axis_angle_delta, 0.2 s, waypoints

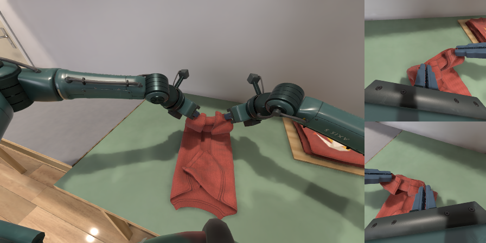R 563 -64 121, 58 42 -70, 59 -81 1, 5. L 555 59 121, 57 -43 -70, -60 -80 1, 4. Base. Head 11 39. Camera 113 17 440, 76 15 -63, 20 -98 0

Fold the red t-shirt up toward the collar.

right position: -1.4 0.0 0.2; rotation: 0.09 0.39 0.91 0.3; gripper: 0.0
left position: -1.5 0.0 0.1; rotation: -0.22 0.63 -0.74 0.2; gripper: 0.0
base: 0.0 0.0 0.0
